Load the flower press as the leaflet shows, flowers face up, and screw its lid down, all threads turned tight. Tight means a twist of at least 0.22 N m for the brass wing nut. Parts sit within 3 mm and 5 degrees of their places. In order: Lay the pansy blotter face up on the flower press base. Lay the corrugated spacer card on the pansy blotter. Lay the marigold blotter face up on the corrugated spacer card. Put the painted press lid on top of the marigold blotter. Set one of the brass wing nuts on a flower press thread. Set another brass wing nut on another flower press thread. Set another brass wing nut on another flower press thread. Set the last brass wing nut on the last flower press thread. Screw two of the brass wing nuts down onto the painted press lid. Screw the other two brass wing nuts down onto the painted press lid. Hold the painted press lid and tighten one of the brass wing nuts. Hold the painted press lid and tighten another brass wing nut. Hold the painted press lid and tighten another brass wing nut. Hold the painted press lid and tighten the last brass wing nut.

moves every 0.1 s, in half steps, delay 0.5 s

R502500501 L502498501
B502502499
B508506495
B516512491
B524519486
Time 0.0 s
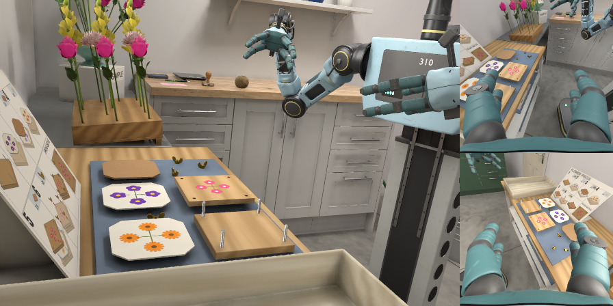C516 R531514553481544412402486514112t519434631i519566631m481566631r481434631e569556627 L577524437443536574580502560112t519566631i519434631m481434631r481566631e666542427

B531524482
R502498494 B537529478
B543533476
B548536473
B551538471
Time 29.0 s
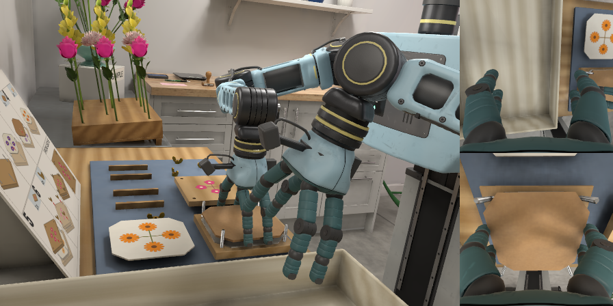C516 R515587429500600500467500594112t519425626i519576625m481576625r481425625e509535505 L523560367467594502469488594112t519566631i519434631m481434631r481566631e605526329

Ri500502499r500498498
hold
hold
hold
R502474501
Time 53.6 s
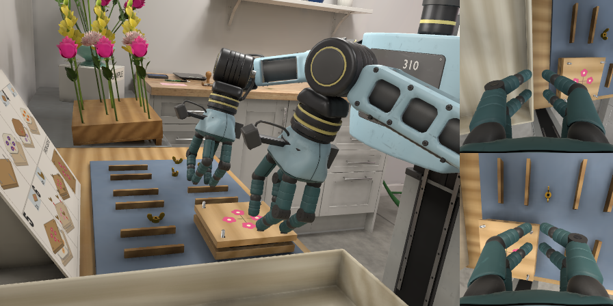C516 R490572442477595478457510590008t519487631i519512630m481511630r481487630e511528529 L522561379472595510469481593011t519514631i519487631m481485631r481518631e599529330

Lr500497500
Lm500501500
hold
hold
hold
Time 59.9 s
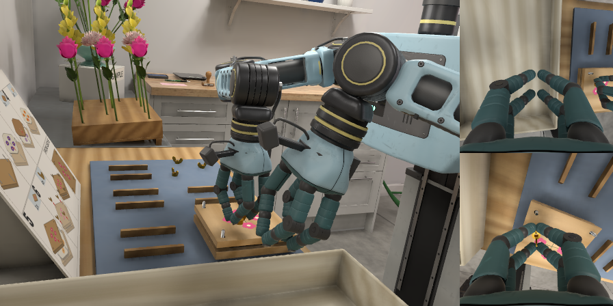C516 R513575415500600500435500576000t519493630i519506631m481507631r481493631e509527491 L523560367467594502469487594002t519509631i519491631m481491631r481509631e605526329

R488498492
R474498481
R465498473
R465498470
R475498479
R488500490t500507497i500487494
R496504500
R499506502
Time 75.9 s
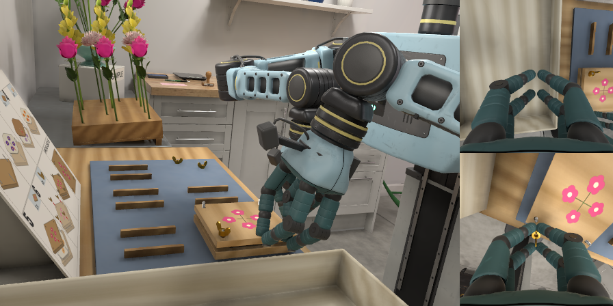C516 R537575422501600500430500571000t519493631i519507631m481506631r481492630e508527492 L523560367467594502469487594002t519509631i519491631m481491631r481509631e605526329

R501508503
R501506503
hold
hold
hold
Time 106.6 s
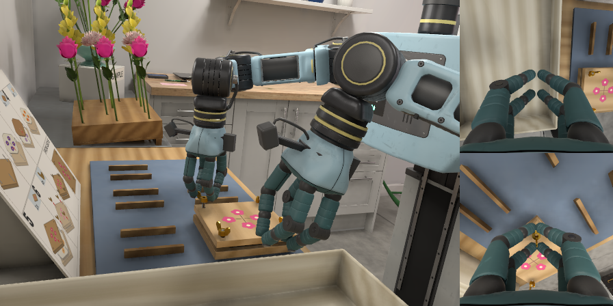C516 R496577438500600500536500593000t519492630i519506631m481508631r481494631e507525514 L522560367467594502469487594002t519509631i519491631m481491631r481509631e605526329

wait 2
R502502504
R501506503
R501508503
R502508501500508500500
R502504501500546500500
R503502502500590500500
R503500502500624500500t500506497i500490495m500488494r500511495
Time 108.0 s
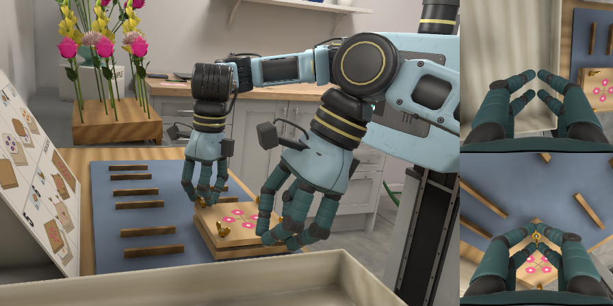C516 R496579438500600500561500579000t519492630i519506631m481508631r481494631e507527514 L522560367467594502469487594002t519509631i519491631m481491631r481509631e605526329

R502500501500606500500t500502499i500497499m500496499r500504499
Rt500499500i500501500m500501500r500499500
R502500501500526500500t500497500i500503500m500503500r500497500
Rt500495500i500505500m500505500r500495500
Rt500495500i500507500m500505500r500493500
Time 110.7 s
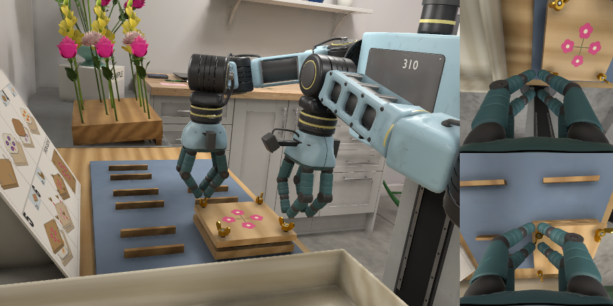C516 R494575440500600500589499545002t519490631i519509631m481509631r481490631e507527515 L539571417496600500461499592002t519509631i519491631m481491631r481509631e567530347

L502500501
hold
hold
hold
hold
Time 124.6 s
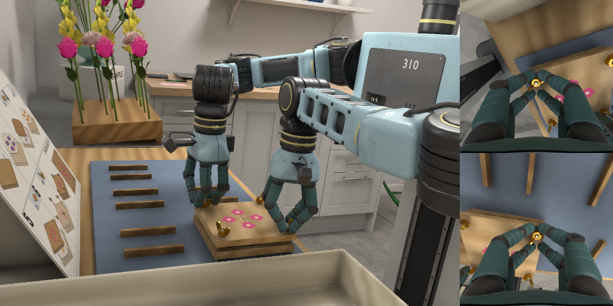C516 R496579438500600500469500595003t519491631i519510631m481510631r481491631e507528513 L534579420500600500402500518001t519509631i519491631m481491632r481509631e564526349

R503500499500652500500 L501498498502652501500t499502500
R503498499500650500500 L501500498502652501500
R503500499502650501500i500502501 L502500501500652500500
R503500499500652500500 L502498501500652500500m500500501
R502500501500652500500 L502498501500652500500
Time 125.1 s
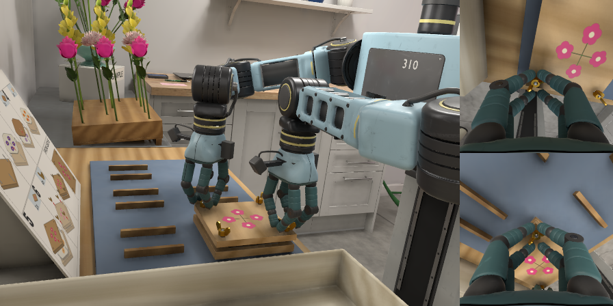C516 R496579438500600500567500574002t519491631i519509631m481510631r481490631e508531513 L534579420500600500466500594002t519509631i519491631m481491631r481509631e563522349

R502496501500646500500 L500496500500646500500t501500501
R503484499500622500500i500503501 L500484500500620500500
R503470499500582500500r500501500 L500470500500582500500
R502470501500508500500 L502470501500508500500t500499500
R502480501500436500500 L502480501500436500500m500499500e500492500
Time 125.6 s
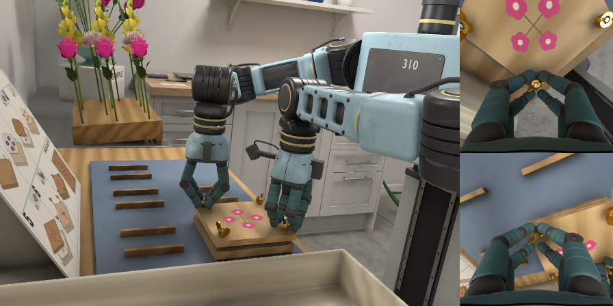C516 R496579438500600500598500480002t519491631i519509631m481510631r481490631e509534513 L534579420500600500564500576003t518510631i519491631m481491631r481509631e563520349

R501492503500386500500i500499500 L502492501500386500500e500496500
R502498501500362500500i500499499 L503498499500362500500
R502498501500352500500 L503500499500352500500
R502498501500350500500 L503498499500350500500
R502498501500348500500 L502498501500348500500
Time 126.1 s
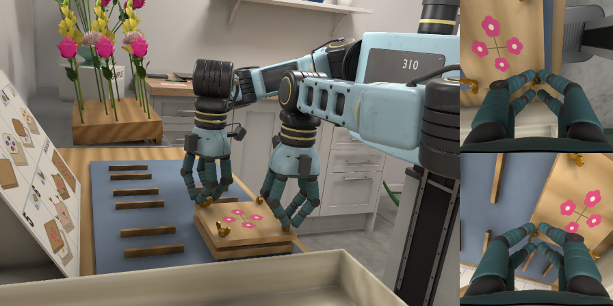C516 R496576438500600500572500431004t519491631i519511632m481510631r481490631e509534512 L534576420500600500595500530003t519510632i519491631m481491631r481509631e563517349

R503500499500348500500 L502500501500348500500
R503498499499350502500 L502500501500348500500
R502498501499350502500 L502500501500350500500
R502498501500350500500 L503498499500350500500
R502500501500348500500 L504500500498350499500
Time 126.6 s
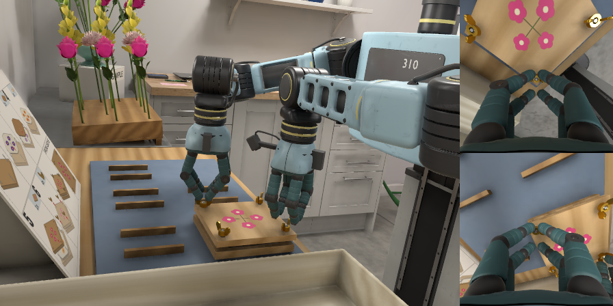C516 R496575438501600500598499518003t519491631i519510631m481510631r481491631e508530513 L534575420500600501531499595002t519509632i519491631m481491631r481509631e563518349

R502500501500348500500 L502500501498348499500e497506505
R502500501500348500500 L502500501500348500500
R502498501500348500500 L502498501499348502500
R502500501500354500500 L502502501500354500500
R502514501500380500500 L502516501500380500500
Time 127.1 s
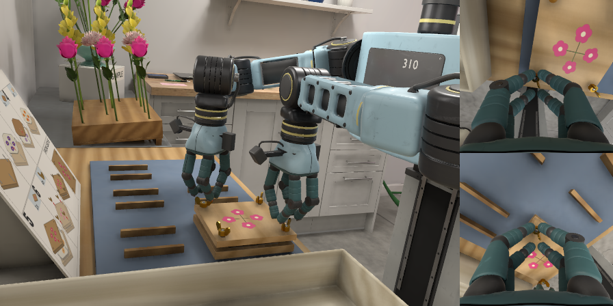C516 R496575438500600500534500594003t519491631i519510631m481510631r481491631e507527513 L534575420500600501433499574002t519509632i519491631m481491631r481509631e563520349

R502528501498418499500 L502530501500418500500
R502528501498494499500 L502528501500492500500
R502518501500564500500 L503518499500564500500
R502506501500614500500 L503506499500616500500
R503502499500630500500r500499500 L502502501500632500500
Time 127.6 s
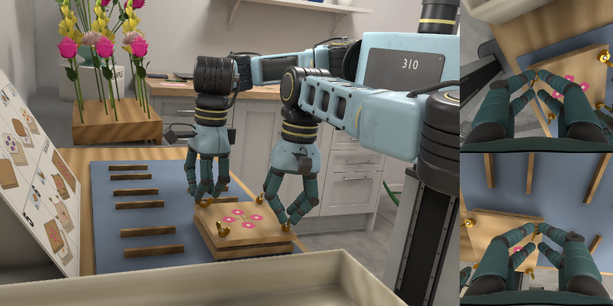C516 R496576438500600501437499577003t519491631i519510631m481510631r481491631e507525513 L534576420500600500402500481002t519509632i519491631m481491631r481509631e563522349

R502502501500602500500 L502500501500600500500
L502500501500558500500t500501500
hold
hold
Ri500501501 Lt499501500
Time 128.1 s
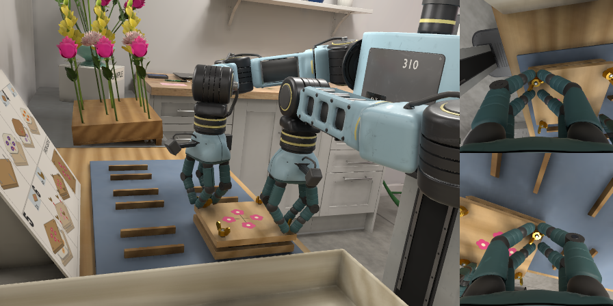C516 R496579438500600500451500587003t519491631i519510631m481510631r481491631e507527513 L534579420500600500400500498002t519509631i519491631m481491631r481509631e563523349

hold
Rr500499501
hold
Ri500501501
hold
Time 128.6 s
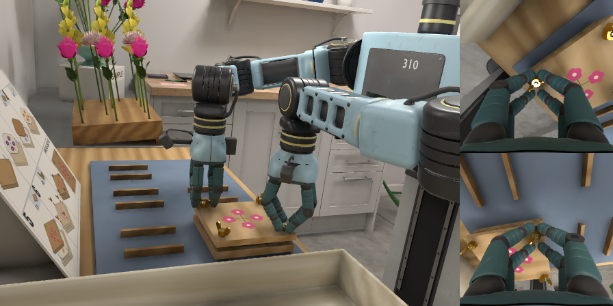C516 R496579438500600500484500599002t519491631i519509631m481510631r481491631e507528513 L534580420500600500405500532002t519509631i519491631m481491631r481509631e563523349

Rr500499500
hold
R502500501500508500500 L502500501500508500500
R502500501500548500500 L502500501500548500500
R502500501500592500500 L502500501500592500500e497488501
R502500501500626500500 L502500501499626502500
R502500501500642500500 L502500501499642502500
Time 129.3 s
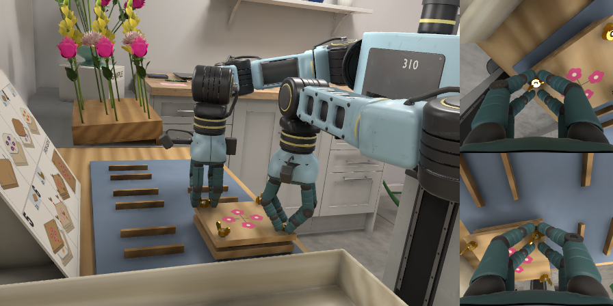C516 R496580438500600500483500599003t519491631i519509631m481510631r481490631e507528513 L534580420500600500405500532002t518509631i519491631m481491631r481509631e563523349

R503500499502648501500i500502500 L502500501500648500500t501500500
R503500499502650501500 L502498501500650500500
R503498499500652500500 L502498501500650500500
R502498501500652500500 L502500501500652500500
R503498499500652500500r500501500 L500500500500652500500
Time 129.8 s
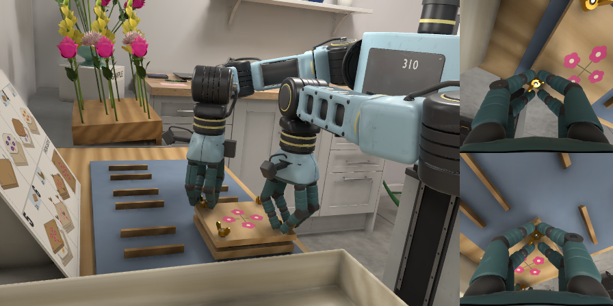C516 R496580438500600500541500591002t519491631i519509631m481510631r481490631e508530513 L534580420500600500439500579002t518509631i519491631m481491631r481509631e563521349

R503498499500650500500 L500500500500652500500t499501501
R503500499500650500500 L500498500500652500500
R502496501500646500500 L500496500500646500500e498482499
R502484501500622500500 L502482501501622498500t500499500
R502470501500582500500e495488497 L502470501501582498500t500499499
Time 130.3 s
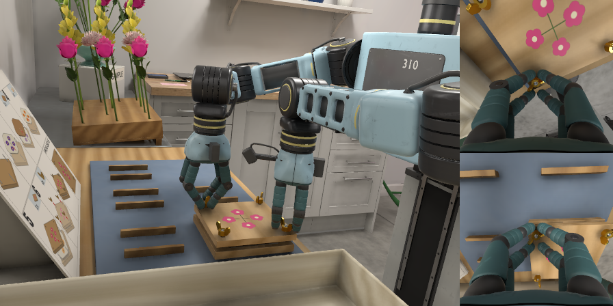C516 R496580438500600500598500521003t519491631i519509631m481510631r481489631e509533513 L534580420500600500528500596002t519509631i519491631m481491631r481509631e563519349

R502470501500508500500e491474499 L502470501500508500500
R502480501500436500500 L502480501500436500500
R502492501500386500500i500499500 L502492501500384500500
R502498501500362500500 L503498499500360500500
R502498501500354500500 L503500499500352500500
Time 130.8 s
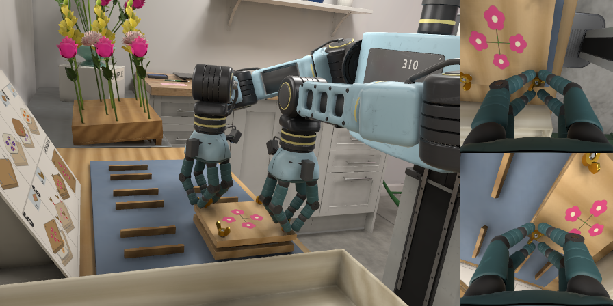C516 R496578438500600500570500429003t519491631i519510631m481510631r481491631e510536512 L534578420501600500596499528002t518509631i519491631m481491631r481509631e562515349

R502498501500350500500 L503500499500350500500
R502498501500348500500 L502500501500350500500
R502500501500348500500 L502498501500350500500
R502500501500348500500 L502498501500350500500e500502500
R502498501499350502500 L502498501500348500500
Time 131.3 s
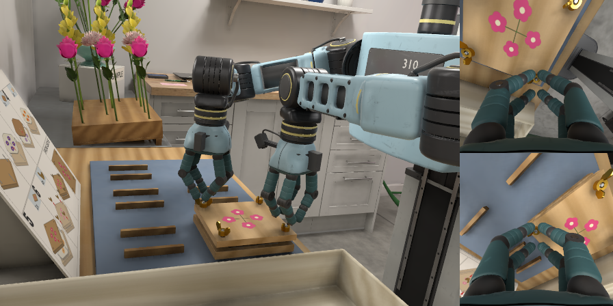C516 R496575438501600500599499487003t519491631i519510631m481510631r481491631e508531513 L534575420500600500558499581002t518509631i519491631m481491631r481509631e562515349

R503498499499350502500 L502500501500348500500
R503498499500350500500 L502500501500348500500
R502500501500348500500 L503500499498348499500
R500498500500348500500 L503500499498350499500
R502500501500348500500 L502500501498350499500
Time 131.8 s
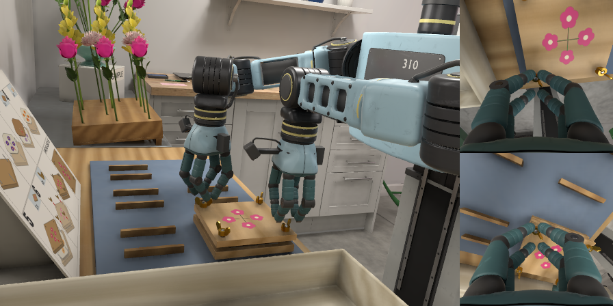C516 R496575438500600500561499579003t519491631i519510631m481510631r481491631e507528513 L534575420500600501459499591002t518509631i519491631m481491631r481509631e563516349

R502502501500354500500 L502502501500354500500
R502516501500380500500 L502516501499378502500
R502528501498418499500 L502528501500418500500
R502528501498492499500 L502528501500492500500e499506502
R502516501500564500500 L502516501500564500500
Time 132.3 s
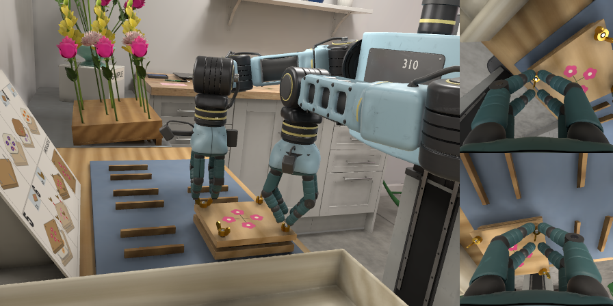C516 R496575438500600501462499593003t519491631i519510631m481510631r481491631e507525513 L534575420500600500401500511002t518509631i519491631m481491631r481509631e563518349

R503506499500616500500 L502506501500616500500
R503502499500640500500r500499500 L502502501500640500500
R502502501500648500500 L502502501500648500500t500501501
R502502501500650500500 L502500501500650500500
R502500501502650501500 L502500501500650500500
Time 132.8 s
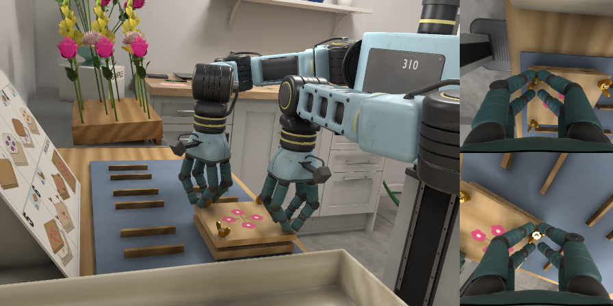C516 R496579438500600500429500571003t519491631i519509631m481510631r481491631e507526514 L534579420500600500404500471001t519508630i519491631m481491631r481509631e563520349

R502500501502650501500i500501500 L502500501500650500500t500502501
R502500501500652500500r500498500 L502500501502652501500e499488502
R503500499500652500500 L503500499502652501500
R503500499500652500500 L503500499502652501500
R503498499500650500500r500499501 L500500500500652500500
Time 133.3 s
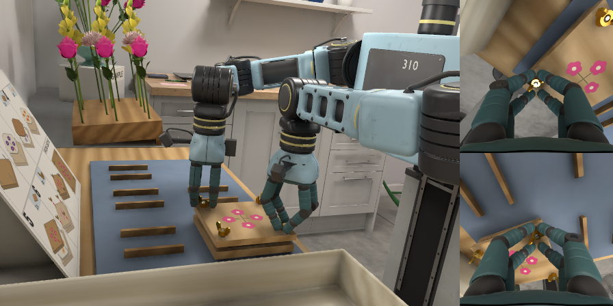C516 R496580438500600500521500598002t519491631i519509631m481510631r481491631e507529513 L534580420500600500424500565001t519508631i519491631m481491631r481509631e562519349

R503498499500652500500i500502501 L500500500500652500500
R503500499500652500500 L500500500500652500500
R502500501500652500500 L500500500500650500500
R502496501500646500500i500502501 L502496501500646500500t500500499
R502482501500620500500 L502482501500622500500t500499499
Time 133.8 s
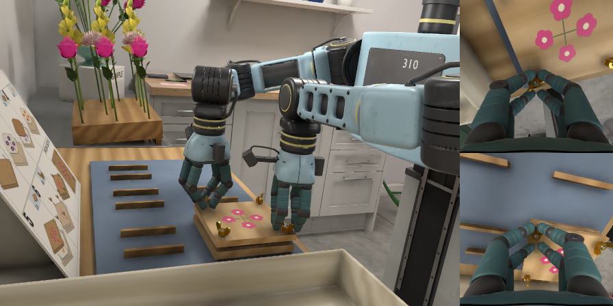C516 R496580438500600500595500531002t519491631i519509631m481510631r481490631e508532513 L534580420500600501518499598002t519509631i519491631m481491631r481509631e562516349

R502470501500582500500r500501500 L502470501500582500500
R502472501500508500500 L502470501500508500500e499480497
R502482501500436500500 L502482501500436500500e499486497
R502492501500386500500 L502492501500384500500
R502496501500362500500i500499500 L502498501500360500500
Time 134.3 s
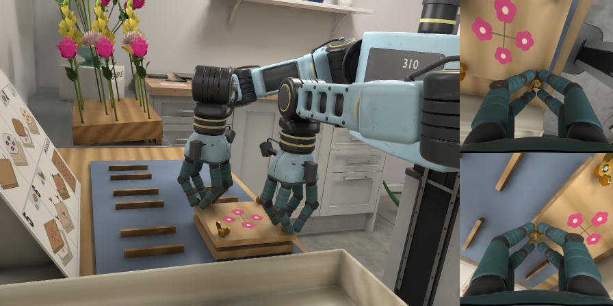C516 R496579438500600500578500437003t519491631i519510631m481510631r481489632e509535513 L534579420501600500592500538003t519510631i519491631m481491631r481509631e562515349

R503498499500352500500 L502498501500352500500
R503498499500350500500 L503498499500350500500
R502498501500350500500 L503498499500350500500
R502498501500350500500 L503500499500350500500
R502498501499348502500 L502500501500350500500
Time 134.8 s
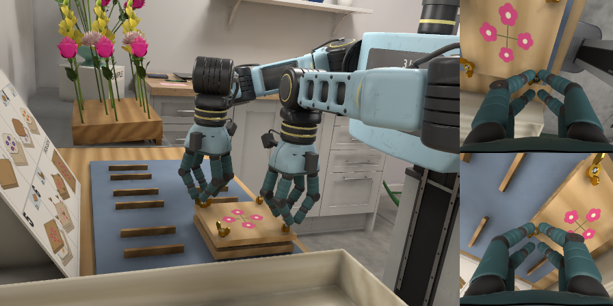C516 R496576438500600500594500467004t519491631i519511632m481510631r481490632e509533513 L534576420500600500574499568002t519509631i519491631m481491631r481509631e562512349

R502500501499348502500 L502500501500348500500e500502500
R502500501499348502500 L502500501499348502500
R502498501500348500500 L502498501499348502500
R502498501500350500500 L502498501500350500500
R502498501500350500500 L502498501500350500500
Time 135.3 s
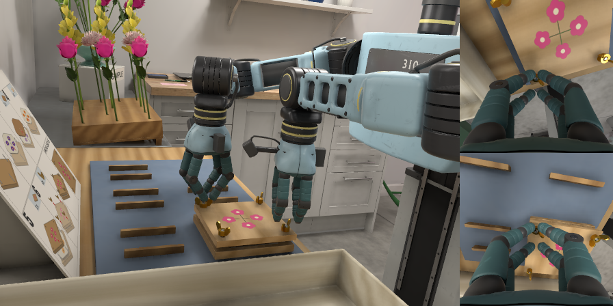C516 R496575438501600500576499565003t519491631i519510632m481510631r481490632e508529513 L534576420500600501479499598002t519509631i519491631m481491631r481509631e562514349

R500498500500350500500 L503500499500348500500
R502502501500354500500 L503502499500354500500
R502516501500378500500 L502516501500378500500e499510502
R502528501500418500500 L502530501500418500500e499512502
R502528501500492500500 L502528501500492500500
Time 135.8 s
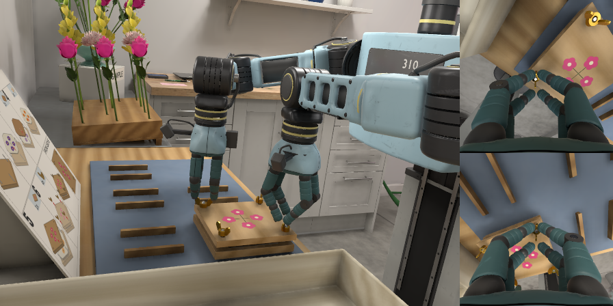C516 R496575438500600500482500598003t519491631i519510632m481510631r481490632e507526513 L534575420499600500405499531002t519509631i519491631m481491631r481509631e562515349

R503518499500564500500 L502518501500564500500
R503506499499614502500 L502506501500616500500
R503502499499638502500 L502502501500640500500
R502502501500648500500r500499500 L502502501500648500500
R502500501500642500500i500500499 L502500501500642500500t499501501
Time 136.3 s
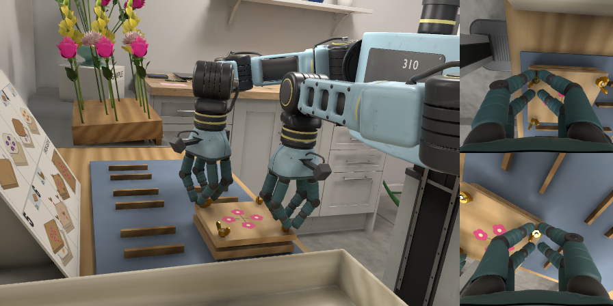C516 R496579438500600501423500563003t519491631i519510632m481510631r481490632e507526513 L534579420499600500408499462002t519509631i519491631m481491631r481509631e562517349

R502500501500606500500 L502500501500604500500
L502500501500560500500
Ri500501500r500499500
hold
Lt500501501
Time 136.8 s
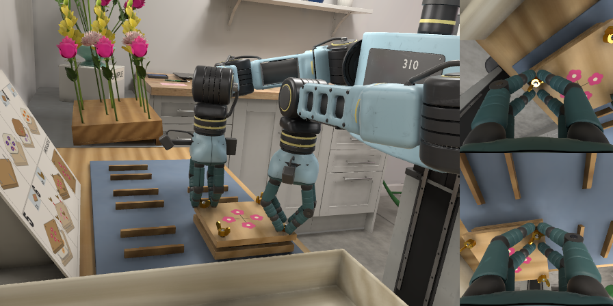C516 R496580438500600500489500599003t519491631i519509631m481510631r481491631e507528513 L534580420500600500407500538001t519508630i519491631m481491631r481509631e562516349

Lt500502501
hold
Rr500499500
Ri500501501
Lt500501500
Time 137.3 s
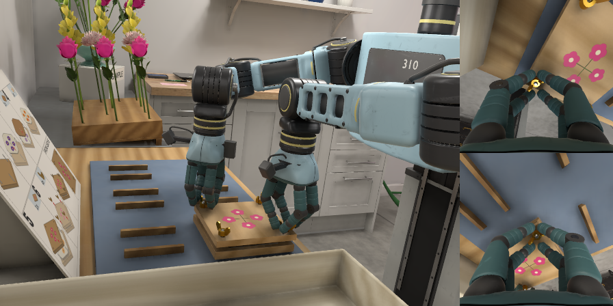C516 R496580438500600500525500597002t519491631i519509631m481510631r481490631e508529513 L534580420500600500427500568002t518509631i519491631m481491631r481509631e562516349

Lm500501500
hold
R502500501500508500500i500502501 L503500499500508500500
R502500501500548500500 L503500499500546500500t500501500
R502500501500592500500 L503500499500592500500e499490502
R502500501500626500500r500499501 L503500499500626500500
R504500500500642500500i500501500 L502498501500642500500m500499500
R503500499500648500500 L502498501500648500500
R503500499500650500500 L502498501502650501500
R502500501500650500500 L500500500502652501500m500499500
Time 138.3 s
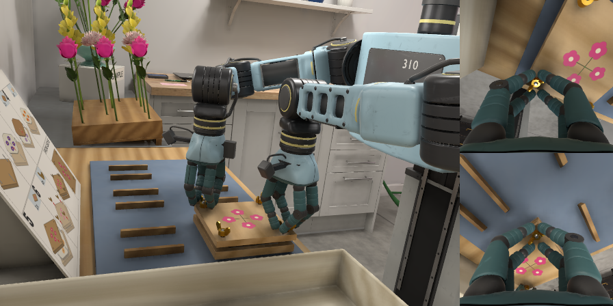C516 R496580438500600500537500593003t519491631i519510631m481510631r481490631e508530513 L534580420500600500436500577002t519509631i519491631m481492631r481509631e562516349

R503498499500652500500 L501500498502652501500m500499500
R503498499500652500500 L501500498500652500500
R502496501500646500500r500501500e507528493 L502496501500646500500m500498500
R502484501500622500500e506524494 L502482501500622500500e499482502
R502470501500582500500i500502501e494492494 L502470501500582500500t500499500
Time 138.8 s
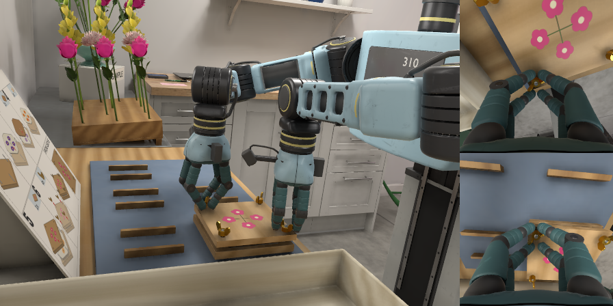C516 R496580438500600500598500521003t519491631i519509631m481510631r481490631e509533513 L534580420500600500528500596003t519510631i519491631m481491631r481509631e562514349

R502470501500508500500e488468497 L502470501500508500500m500498501
R502480501502436501500r500500499 L502480501500436500500m500499501
R502492501500386500500i500500499 L502492501500384500500
R502496501500362500500i500499500 L503498499500360500500m500501500
R502498501500352500500 L503500499500352500500
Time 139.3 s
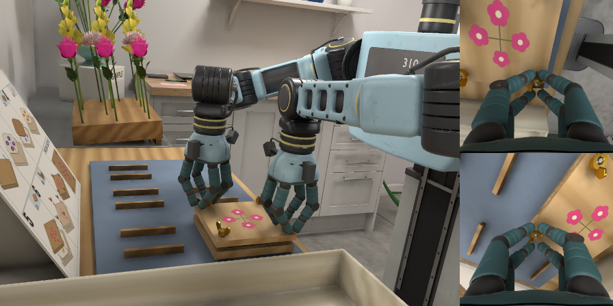C516 R496579438500600499573499432003t519491631i519510631m481510631r481490632e510537512 L534579420501600500595499532003t519510631i519491631m481491631r481509631e562511349

R502498501500350500500i500499500 L503500499500350500500
R502498501500350500500 L502498501500350500500e500500500
R502500501500350500500 L502498501500350500500
R502500501500348500500 L502498501500350500500
R502500501500348500500 L502500501500348500500
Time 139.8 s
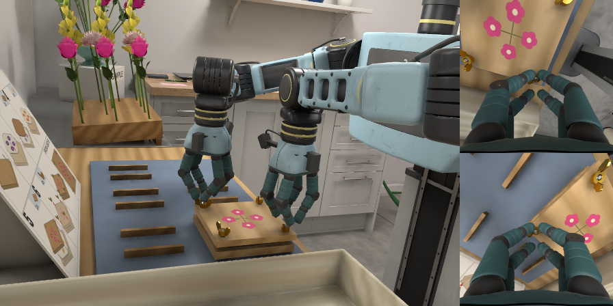C516 R496576438500600500597500477004t519491631i519511631m481510631r481491631e508531513 L534576420500600501566499575002t519509631i519491631m481490631r481509631e562511349

R502498501500348500500 L503500499498348499500
R503498499500348500500 L503500499498348499500e497502501
R503498499499348502500 L502500501500348500500
R502498501499350502500 L502500501500350500500
R502500501500350500500 L502500501500350500500
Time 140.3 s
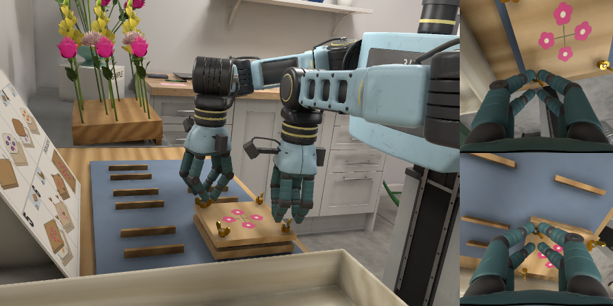C516 R496576438500600500569500572003t519491631i519510631m481510631r481490631e507528513 L534576420500600501469499595002t519509631i519491631m481490631r481509631e562511349

R502502501500354500500 L502502501500354500500e496502502
R502516501500378500500 L502516501500378500500
R502530501498418499500 L502528501500418500500
R502526501500492500500 L502528501500492500500
R502516501500564500500 L502518501500564500500
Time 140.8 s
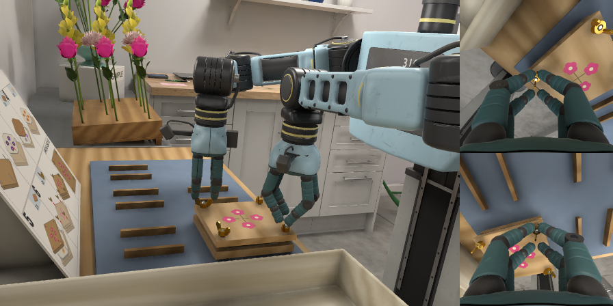C516 R496576438500600500472499596003t519491631i519510631m481510631r481490631e507525513 L534576420500600500402500521002t519509631i519491631m481490631r481509631e562512349

R503506499500616500500 L503506499500616500500
R503502499500640500500r500500501 L503502499500640500500
R502502501500648500500r500499501 L502500501500648500500
R502502501500650500500 L502500501499650502500e497488501
R502500501500650500500 L502500501499650502500t500501500
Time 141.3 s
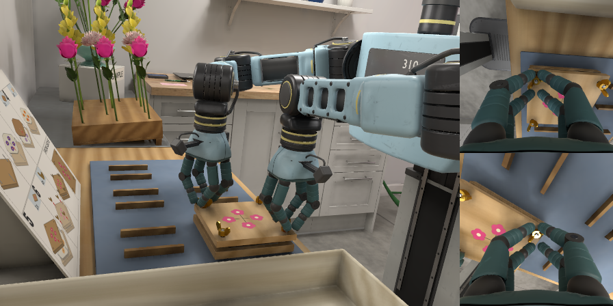C516 R496579438500600500425500566003t519491631i519510631m481510631r481490631e507526514 L534579420500600500406500465002t519509631i519491631m481490631r481509631e562514349

R503500499500650500500i500501500 L502500501500650500500
R503500499500652500500 L500500500500652500500
R503500499500652500500 L501500498500652500500t499501500
R503500499500652500500 L501500498500652500500
R502500501500652500500i500502501 L503500499500652500500t499501501
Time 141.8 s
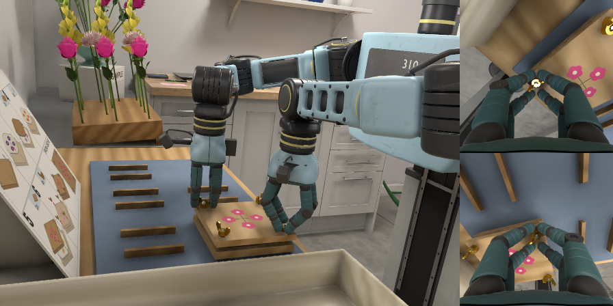C516 R496580438500600500510500599002t519491631i519509631m481510631r481491631e507529513 L534580420500600500417500556001t519509631i519491631m481491631r481509631e562513350

R502498501500652500500i500502501 L502500501500652500500e499492502
R503500499500652500500 L502500501502652501500
R503498499500650500500 L502500501500650500500t500501500
R503496499500646500500i500502501 L502496501500646500500
R502482501501620498500 L502482501500622500500
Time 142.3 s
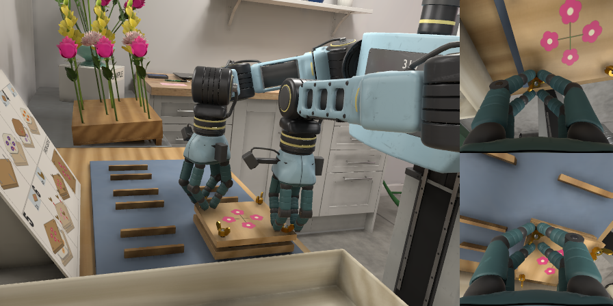C516 R496580438500600500591500541002t519491631i519509631m481510631r481490631e508532513 L534580420500600500507500600002t518509631i519491631m481491631r481509631e562512350

R502470501500582500500 L500470500500582500500
R502472501500508500500 L502470501500508500500
R502482501500436500500i500501500 L503482499500436500500t501499500e502488501
R502492501500386500500i500500499 L503492499500384500500e502492497
R500496500500362500500i500499500 L501498498500360500500t500499500e502496497
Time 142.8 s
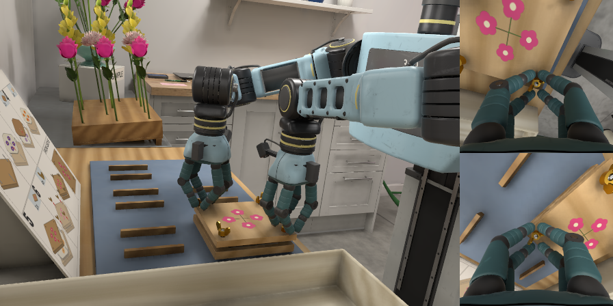C516 R496580438500600500582500443003t519491631i519510631m481510631r481490631e509535513 L534580420500600500589500545003t518510631i519491631m481491631r481509631e562510350

R502498501500354500500i500499500 L502498501500352500500
R502500501500350500500i500499500 L502500501500350500500
R503498499500348500500 L502498501500350500500
R503498499499348502500 L502498501500350500500
R502498501499348502500 L502500501500350500500
